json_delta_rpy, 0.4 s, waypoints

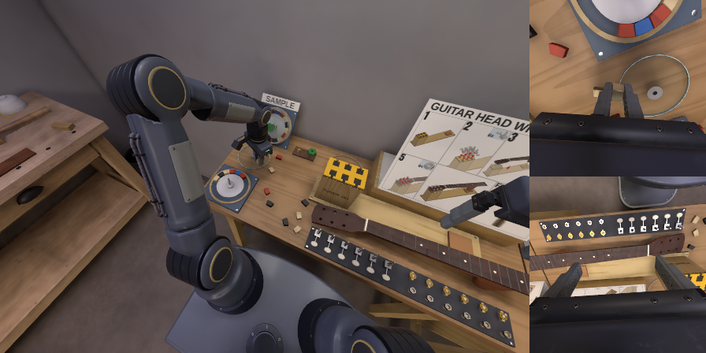R 297 -266 323, 0 0 -100, 0 100 0, 110. L 461 265 68, 1 0 -100, 46 89 0, 17. Base. Camera 37 32 649, 51 25 -82, 44 -90 0

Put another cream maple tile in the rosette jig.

{"right": {"position": {"x": -0.1, "y": -0.2, "z": 0.0}}, "left": {"position": {"x": -51.7, "y": 11.6, "z": -2.3}, "rotation": {"roll": 0.2, "pitch": 0.5, "yaw": 45.2}, "grip": 0.00}, "base": {"forward": 0.0, "left": -0.2, "turn_left": 0.0}}
